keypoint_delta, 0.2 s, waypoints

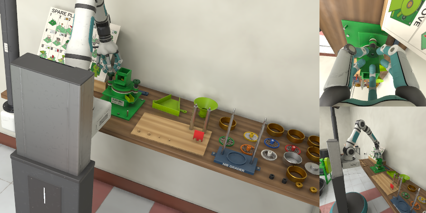R -120 945 1797, 25 97 -7, 90 -20 38, 42, tips 0 -29 147, 27 -9 146, 18 24 146, -17 22 146, -27 -9 146. Base. Camera 1119, 7 53 84, 99 -13 0

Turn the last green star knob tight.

R497503501521493472493502526t500500500i500500500m500500500r500502501l500500500 B500500500
